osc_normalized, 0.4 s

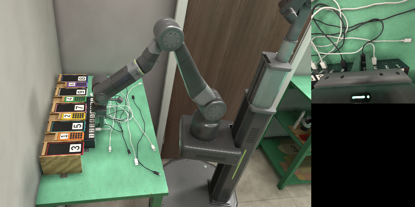R 571 73 37, 0 0 -100, -23 97 0, 13. Camera 335 989 895, -1 -79 -61, -99 -7 11

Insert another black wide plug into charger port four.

[0.073, 0.023, -0.001, -0.003, -0.013, -0.001, 0.99]
